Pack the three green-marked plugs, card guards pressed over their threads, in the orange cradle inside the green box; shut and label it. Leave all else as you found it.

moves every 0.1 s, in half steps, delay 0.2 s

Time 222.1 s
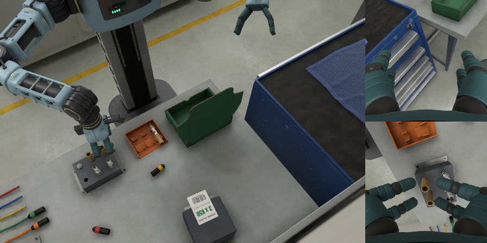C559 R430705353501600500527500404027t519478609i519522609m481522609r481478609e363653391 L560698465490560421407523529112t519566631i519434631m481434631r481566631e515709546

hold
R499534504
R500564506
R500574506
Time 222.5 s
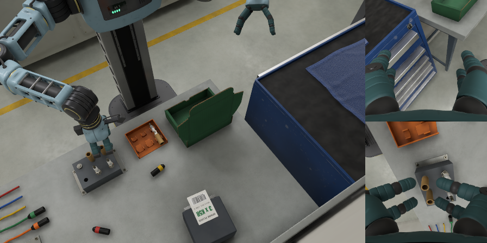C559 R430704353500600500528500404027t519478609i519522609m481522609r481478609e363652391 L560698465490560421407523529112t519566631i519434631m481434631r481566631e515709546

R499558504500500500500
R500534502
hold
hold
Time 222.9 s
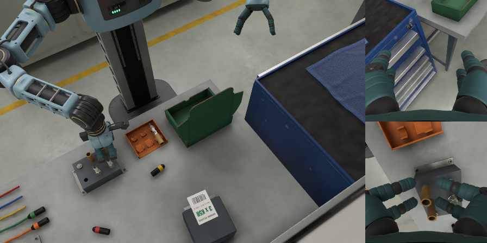C559 R430716353500600500527500404027t519478609i519522609m481522609r481478609e364655391 L560698465490560421407523529112t519566631i519434631m481434631r481566631e515709546

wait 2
Rt500505500i500495500m500495500r500505500
hold
Rt500505500i500495500m500495500r500505500
Rt500505500i500495500m500495500r500505500
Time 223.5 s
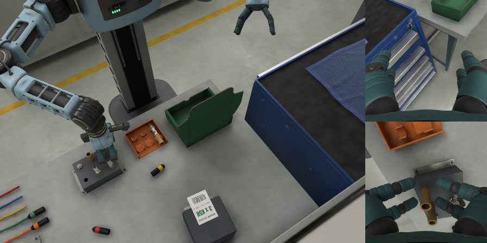C559 R430717353500600500527500404025t519480609i519521609m481521609r481479609e364656391 L560698465490560421407523529112t519566631i519434631m481434631r481566631e515709546

Rt500505500i500495500m500495500r500505500
Rt500505500i500495500m500497500r500502500
Rt500505500i500495500m500501500r500499500
Rt500505500i500495500m500501499
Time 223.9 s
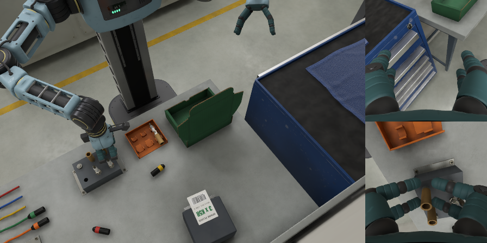C559 R430717353500600500527500404013t519486609i519515609m481516609r481484609e364656391 L560698465490560421407523529112t519566631i519434631m481434631r481566631e515709546

Rt500505500i500495500
Rt500505500i500495500
Rt500500499i500500499m500499499r500501499
Rt500501498i500498498m500496498r500504498
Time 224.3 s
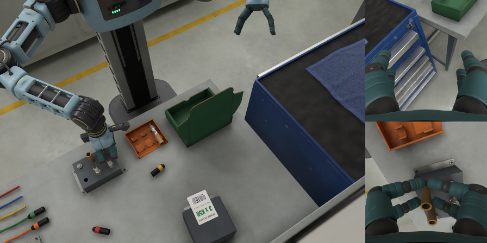C559 R430717353500600500527500404000t519493609i519509609m481516609r481484609e364656391 L560698465490560421407523529112t519566631i519434631m481434631r481566631e515709546

R498494501t500500498i500499498m500497498r500503498
R498484501t500502498i500496497m500495497r500505497
R501472502500502500500i500497498m500496498r500504498
R506460500500504500500t500501500i500499499m500498499r500502499
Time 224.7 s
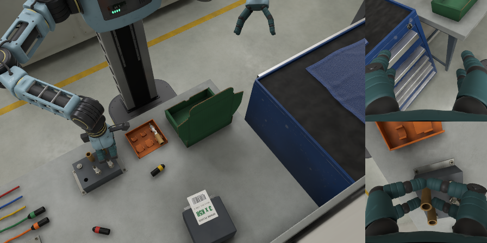C559 R430717353500600500527500404000t519494608i519508608m481515609r481485609e364656391 L560698465490560421407523529112t519566631i519434631m481434631r481566631e515709546

R518460494500514500500
R534474486500528500500
R550488480500538500500
R559496478500544500500
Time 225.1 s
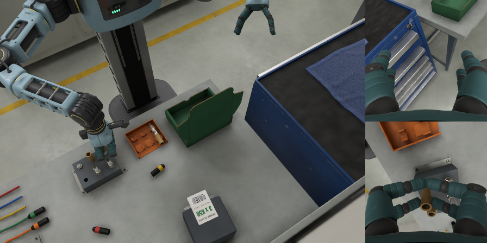C559 R431711353500600500525500403000t519494608i519507608m481515608r481485609e365654390 L560698465490560421407523529112t519566631i519434631m481434631r481566631e515709546

R562498476500546500500
R561498478498546500500
R555510479498542500500
R546528483498536500500
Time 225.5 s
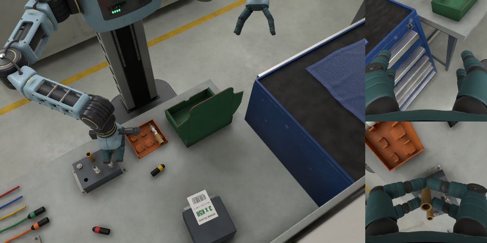C559 R441710349500600501501501400000t519494608i519507608m481515608r481485609e375654388 L560698465490560421407523529112t519566631i519434631m481434631r481566631e515709546

R532556487498526500500
R518582494498516500500
R507590498
R500578500
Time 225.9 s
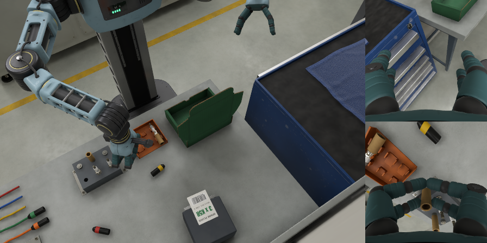C559 R449714345500600501478501402000t519494608i519507608m481515608r481485609e385656387 L560698465490560421407523529112t519566631i519434631m481434631r481566631e515709546

R498554501
R498532501
R498518501
hold
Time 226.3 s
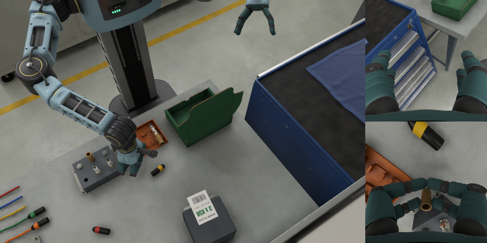C559 R451727345500600501475500403000t519494608i519507608m481515608r481485609e388662387 L560698465490560421407523529112t519566631i519434631m481434631r481566631e515709546

hold
hold
hold
Rt500499500i500501500m500499499r500501499
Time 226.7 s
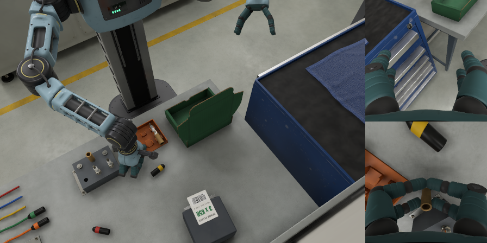C559 R451730345500600500475500403000t519494608i519507608m481515608r481485609e388663387 L560698465490560421407523529112t519566631i519434631m481434631r481566631e515709546

Rt500493501i500506501m500502500r500498500
R498498501t500487501i500512501m500505501r500495501
Rt500487501i500512501m500506501r500494501
Rt500491500i500509500r500495500
Rm500503500
Rr500499500
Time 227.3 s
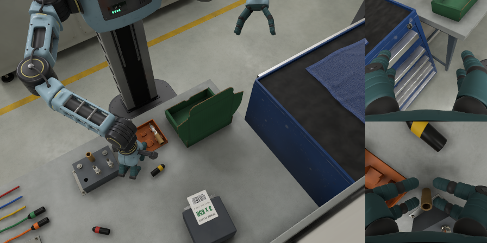C559 R451730345500600500475500403021t519481610i519518609m481520609r481480609e388663387 L560698465490560421407523529112t519566631i519434631m481434631r481566631e515709546

hold
R494480500500498500500
R490448500500494500500
R475422494500486500500
R455414489500476500500
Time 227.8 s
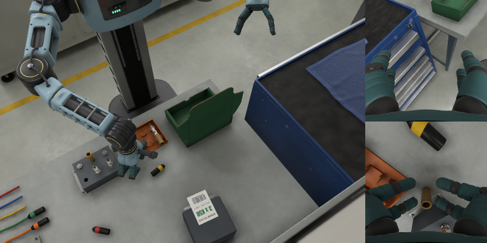C559 R450728345500600500476500403027t519478609i519522609m481522609r481478609e388662387 L560698465490560421407523529112t519566631i519434631m481434631r481566631e515709546

R438416482500468500500
R431422481500462500500
R440438483502468500500
R464460489
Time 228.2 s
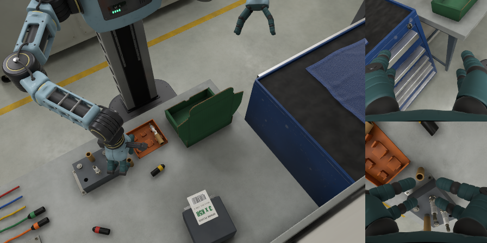C559 R443714343500600500490500400027t519478609i519522609m481522609r481478609e381657387 L560698465490560421407523529112t519566631i519434631m481434631r481566631e515709546

hold
R496494501500498500500
hold
hold
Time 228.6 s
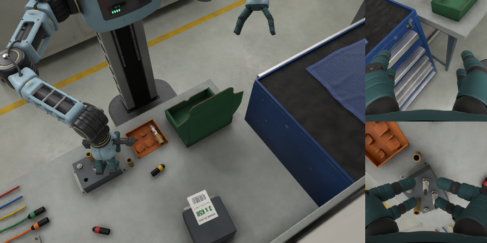C559 R437708341500600500501500400027t519478609i519522609m481522609r481478609e376654388 L560698465490560421407523529112t519566631i519434631m481434631r481566631e515709546

R500500502
R500506502
R500540502
R500574502
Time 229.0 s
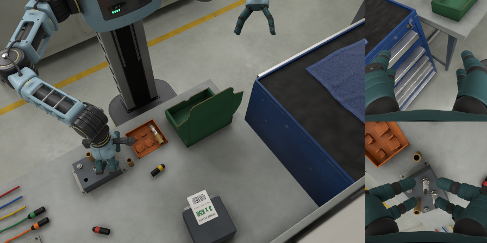C559 R437708341500600500502500400027t519478609i519522609m481522609r481478609e376654388 L560698465490560421407523529112t519566631i519434631m481434631r481566631e515709546

R500586502
R500572502
R500544502
hold
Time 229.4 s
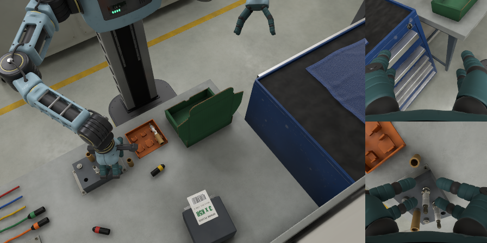C559 R437719341500600501501501400027t519478609i519522609m481522609r481478609e377657388 L560698465490560421407523529112t519566631i519434631m481434631r481566631e515709546

hold
hold
R498498501
hold
Rt500505500i500495500m500495500r500505500
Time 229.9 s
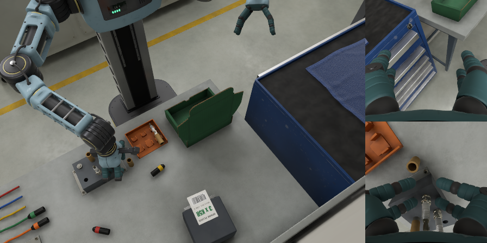C559 R437723341500600500501500400027t519478609i519522609m481522609r481478609e377660388 L560698465490560421407523529112t519566631i519434631m481434631r481566631e515709546

hold
Rt500505500i500495500m500495500r500505500
Rt500505500i500495500m500495500r500505500
Rt500505500i500495500m500495500r500505500
Rt500505500i500495500m500495500r500505500
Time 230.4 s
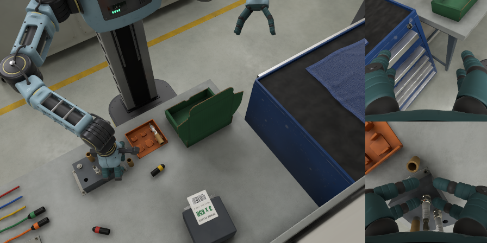C559 R437723341500600500501500400017t519484609i519517609m481517609r481483609e377660388 L560698465490560421407523529112t519566631i519434631m481434631r481566631e515709546

Rt500505500i500495500m500500499r500500499
Rt500505500i500495500m500501499r500499499
Rt500505500i500495500
Rt500505500i500495500
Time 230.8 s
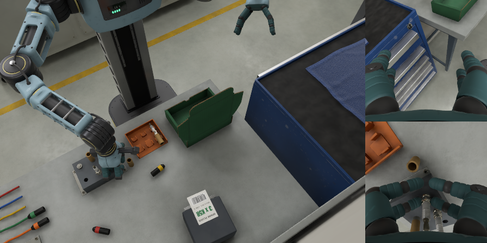C559 R437723341500600500501500400004t519490609i519511609m481515610r481485610e377660388 L560698465490560421407523529112t519566631i519434631m481434631r481566631e515709546

Rt500500499i500499500m500499500r500501500
Rt500503496i500494495m500492495r500508495
R498492501t500501498i500498497m500496498r500504498
R498482501i500500499m500498499r500502499e502488499
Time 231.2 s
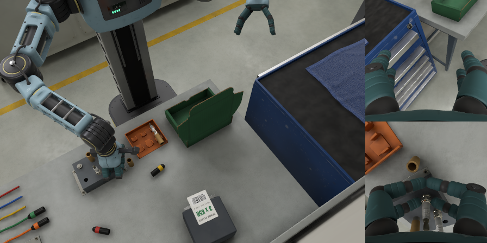C559 R437723341500600500501500400000t519494610i519507609m481516609r481484609e377660388 L560698465490560421407523529112t519566631i519434631m481434631r481566631e515709546

R500466502e500478498
R500454502e500476498
R500444502 Le502502499
R500438502
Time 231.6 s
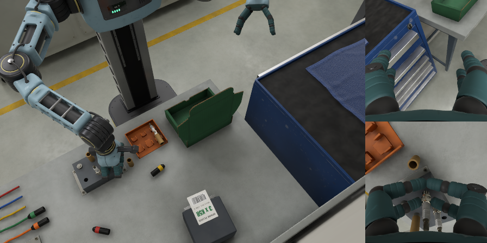C559 R437720341500600500501500400000t519494608i519508608m481514609r481486609e377658388 L560699465490560421407523529112t519566631i519434631m481434631r481566631e515709546

R503436503500502500500
R509438506500506500500
R524458510500514500500
R542490515500524500500
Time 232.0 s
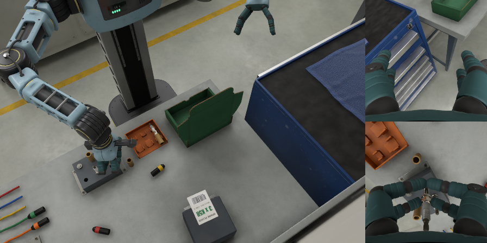C559 R438710341500600500501500400000t519494608i519508608m481514609r481486609e376653388 L560698465490560421407523529112t519566631i519434631m481434631r481566631e515709546

R555522518500532500500
R563536520500536500500
R553534517500530500500
R532520512500518500500
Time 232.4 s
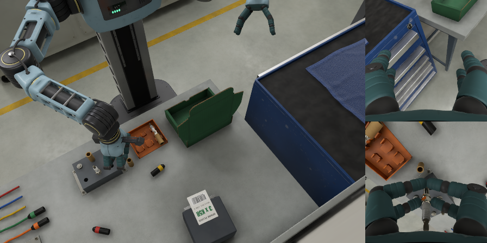C559 R443707343500600500489500401000t519494608i519508608m481514609r481486609e381652387 L560698465490560421407523529112t519566631i519434631m481434631r481566631e515709546

R513508507500508500500
hold
hold
hold
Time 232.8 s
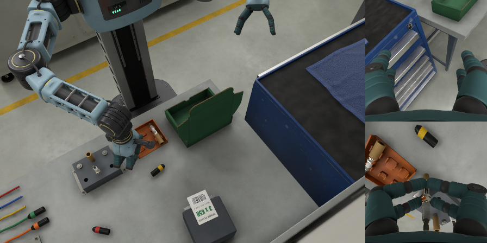C559 R451712345500600500476500403000t519494608i519508608m481514609r481486609e386654387 L560698465490560421407523529112t519566631i519434631m481434631r481566631e515709546

R498506501
R498512501
R498518501
R498522501
R498524501
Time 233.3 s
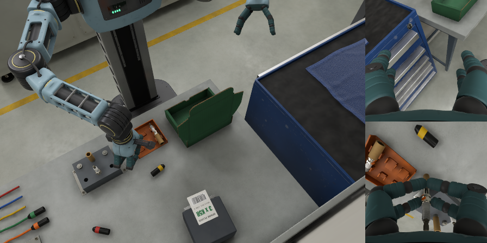C559 R451713345500600500476500403000t519494608i519508608m481514609r481486609e386654387 L560698465490560421407523529112t519566631i519434631m481434631r481566631e515709546

R498526501
R498530501
R498532501
R498530500
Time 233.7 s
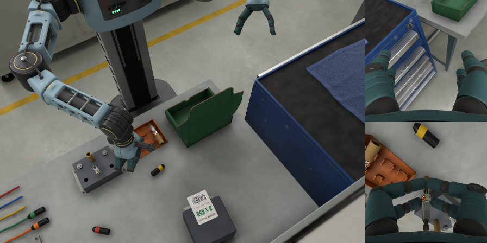C559 R451717345500600500476500403000t519494608i519508608m481514609r481486609e387656387 L560698465490560421407523529112t519566631i519434631m481434631r481566631e515709546

R498526501
R500518502
R500508502
hold
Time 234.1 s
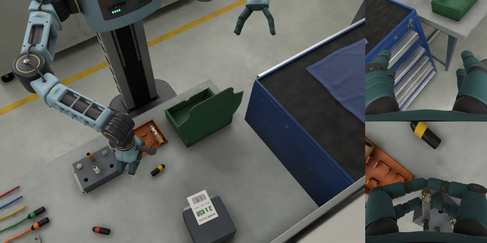C559 R450722345500600501476500403000t519494608i519508608m481514609r481486609e387658387 L560698465490560421407523529112t519566631i519434631m481434631r481566631e515709546

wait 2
Rt500500499
Rt500496500i500502500m500500499r500500499
Rt500490501i500509501m500504500r500496500
Rt500487501i500513501m500506500r500494500
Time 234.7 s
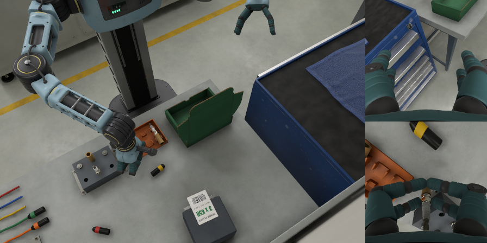C559 R451724345500600500476500403000t519494608i519508608m481514609r481486609e387659387 L560698465490560421407523529112t519566631i519434631m481434631r481566631e515709546

Rt500489501
hold
Rr500498500
Rm500501500
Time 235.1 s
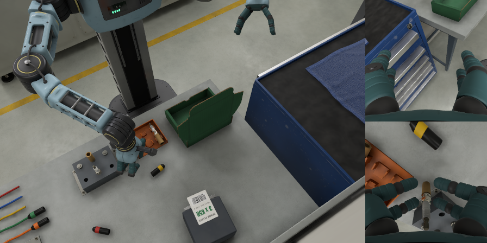C559 R451724345500600500476500403023t519480609i519519609m481520609r481480609e387659387 L560698465490560421407523529112t519566631i519434631m481434631r481566631e515709546

R498500501
R498510501
R498520501
R498526501
R498528501
R498526501
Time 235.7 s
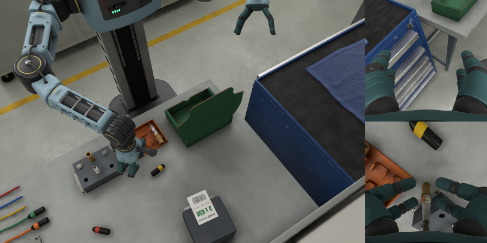C559 R451725345500600500476500403026t519479609i519521609m481521609r481479609e387659387 L560698465490560421407523529112t519566631i519434631m481434631r481566631e515709546

R498524501
R498522501
R498522501
R498526501
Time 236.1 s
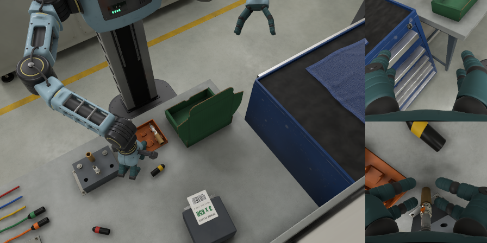C559 R451730345500600500476500403026t519479609i519521609m481521609r481479609e388661387 L560698465490560421407523529112t519566631i519434631m481434631r481566631e515709546

R498528501
R498532500
R498534500
hold
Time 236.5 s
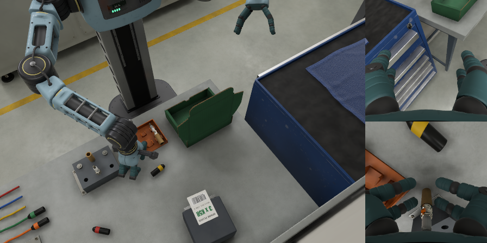C559 R451730345500600500476500403026t519479609i519521609m481521609r481479609e389662387 L560698465490560421407523529112t519566631i519434631m481434631r481566631e515709546

R496530499
R496512499
R496492499
R496472499
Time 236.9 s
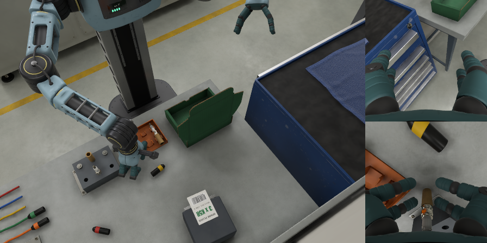C559 R451730345499600500476500403026t519479609i519521609m481521609r481479609e390662387 L560698466490560420407523529112t519566631i519434631m481434631r481566631e515709546

R498458500
R497460503
hold
R497490503
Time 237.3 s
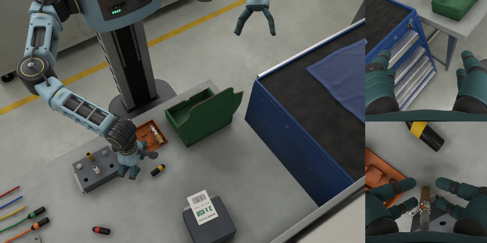C559 R451727344500600501476501403026t519479609i519521609m481521609r481479609e388661387 L560699464490560421407522529112t519566631i519434631m481434631r481566631e515709546

hold
hold
hold
Rt500505500i500495500m500495500r500505500
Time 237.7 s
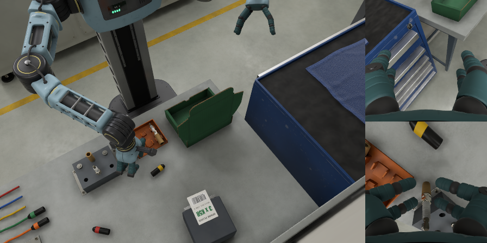C559 R450724345500600500476500403026t519479609i519521609m481521609r481479609e387659387 L560698465490560421407523529112t519566631i519434631m481434631r481566631e515709546

hold
Rt500505500i500495500m500495500r500505500
Rt500505500i500495500m500495500r500505500
Rt500505500i500495500m500495500r500505500
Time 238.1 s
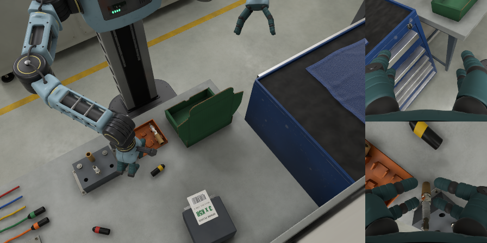C559 R450724345500600500476500403019t519482609i519518609m481518609r481482609e387659387 L560698465490560421407523529112t519566631i519434631m481434631r481566631e515709546

Rt500505500i500495500m500495500r500503500
Rt500505500i500495500m500501500r500499500
Rt500505500i500495500
Rt500505500i500495500
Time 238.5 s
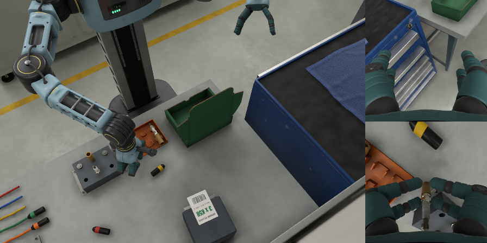C559 R450724345500600500476500403008t519488609i519512609m481514610r481485610e387659387 L560698465490560421407523529112t519566631i519434631m481434631r481566631e515709546

Rt500505500i500495500
Rt500503496i500495495m500492495r500508495
Rt500504494i500492492m500489492r500511492
R500494502t500501497i500497496m500495497r500505497
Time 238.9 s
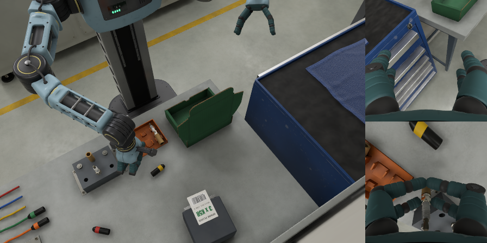C559 R450724345500600500476500403000t519494610i519507610m481515609r481484609e387659387 L560698465490560421407523529112t519566631i519434631m481434631r481566631e515709546

R500488502t500499500i500501500m500498499r500502499
R499478504499502498500t500499501
R498468508495506497500t500499501i500501500m500498499r500502499
R497466514486514490500
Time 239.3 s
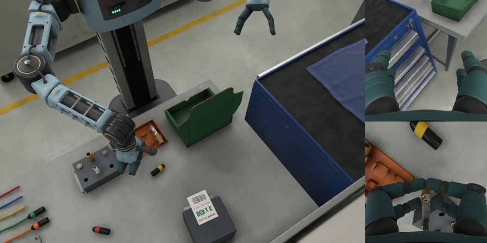C559 R451723345500600500476500403000t519493608i519507608m481514609r481486609e387659387 L560698465490560421407523529112t519566631i519434631m481434631r481566631e515709546

R496472524477524484500t500506495i500490493m500488492r500512492
R496480534468530478500t500512489i500482483m500480482r500520482
R496484540465534475500t500513487i500481480m500478478r500522478
R498486543466536473500t500509492i500487487m500482484r500518484
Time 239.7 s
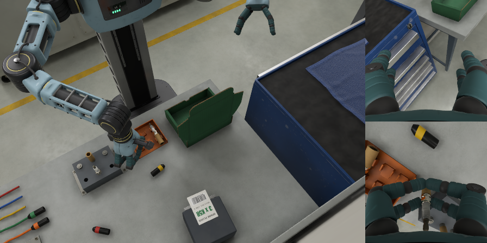C559 R451719346504600493469495405000t519494607i519506607m481513608r481486609e381657387 L560698465490560421407523529112t519566631i519434631m481434631r481566631e515709546

R500486541466536473500t500505495i500491491m500486488r500515488
R500488541466536473500t500502498i500496496m500490493r500511493
R500488541466536473500t500499500i500500499m500494496r500506496
R500488541466536473500t500496502i500505502m500499499r500502499
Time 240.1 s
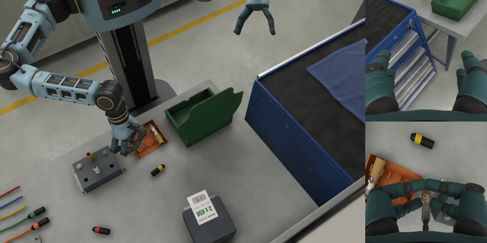C559 R451716353516593467446481418000t519494606i519504606m481513608r481487608e369656389 L560698465490560421407523529112t519566631i519434631m481434631r481566631e515709546

R500488541466536473500t500496502i500505502m500499499r500501499
R499488539468534473500
R500488533473528477500t500506496i500492494m500488492r500512492
R500492525479520484500t500513489i500483484m500480483r500520482
